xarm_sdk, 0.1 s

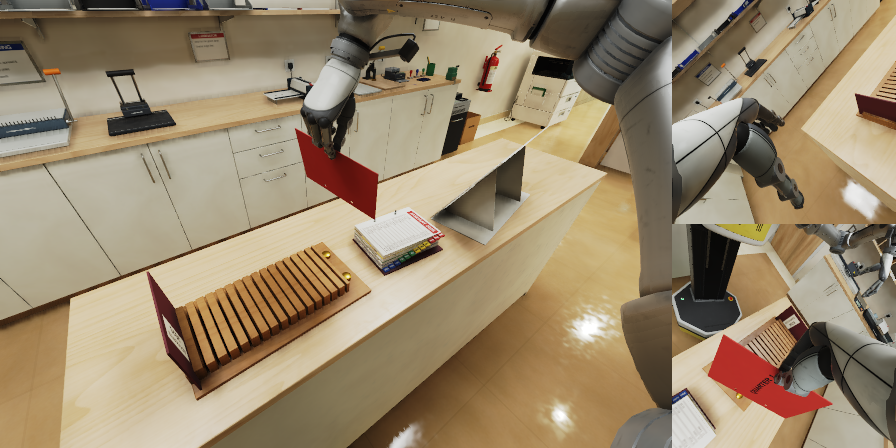R 635 -136 365, 26 -9 -96, -54 81 -22, 0, tips 18 45 133, 18 56 135, 7 49 68, -11 46 60. L 429 501 377, 0 0 -100, -100 -1 0, 104, tips 9 10 133, 25 -112 135, 6 -113 135, -11 -113 131. Base. Head -14 38. Camera 138 -17 586, 76 -19 -62, -24 -97 0
right.set_servo_cartesian([634.7, -135.9, 365.3, -166.9, 9.3, -144.4])
right.set_gripper_position(0)
right.move_thumb(17.7, 45.2, 133.5)
right.move_index(18.0, 56.2, 135.2)
right.move_middle(7.2, 48.6, 68.0)
right.move_ring(-10.7, 45.9, 60.5)
left.set_servo_cartesian([428.8, 500.7, 377.2, 179.8, -0.2, -89.7])
left.set_gripper_position(850)
left.move_thumb(8.8, 10.0, 133.1)
left.move_index(24.9, -112.4, 134.9)
left.move_middle(6.5, -112.6, 135.3)
left.move_ring(-11.3, -113.2, 131.3)
base.move(0.0, 0.0, 0.0)
head.move(-13.9, 37.9)

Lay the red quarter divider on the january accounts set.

right.set_servo_cartesian([638.2, -188.2, 341.1, -155.1, 13.4, -132.0])
right.move_thumb(22.9, 84.4, 110.0)
right.move_index(27.0, 16.2, 108.2)
right.move_middle(7.0, 48.1, 68.2)
right.move_ring(-10.7, 45.3, 61.0)
left.set_servo_cartesian([429.2, 499.5, 377.8, 179.8, -0.1, -89.7])
base.move(0.1, -0.1, 0.0)
